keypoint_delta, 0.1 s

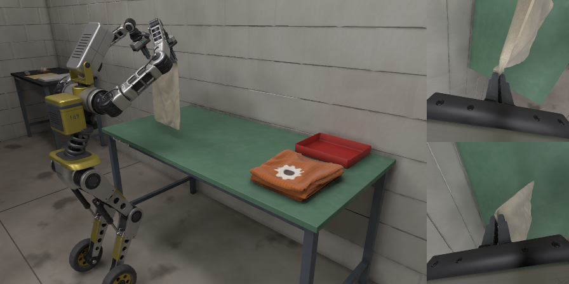R -219 234 1842, 35 87 35, -62 50 -61, 4. L -393 233 2021, 36 87 35, -62 50 -61, 2. Base. Camera 1506, -1 36 93, 100 2 0

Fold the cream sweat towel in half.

R500500500497502497503497503 L500500500503497503497502497 B500500500
